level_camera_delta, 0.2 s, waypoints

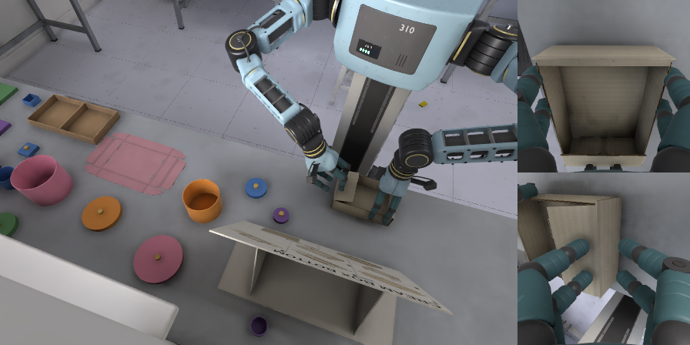R 213 727 464, 50 84 -19, -79 54 30, 26, tips 19 -21 131, 19 21 131, -19 21 131, -19 -20 131. L 340 737 416, 0 100 0, -35 0 -93, 108, tips 18 62 131, 19 -62 131, -19 -62 131, -19 63 131. Base. Camera 781, -1 82 57, 100 1 0

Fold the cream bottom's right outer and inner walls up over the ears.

R515516494520500553501t500498500i500500500m500500500r500497501 L500500500500500500486t500486503i500520504m500519504r500483504 B500500500
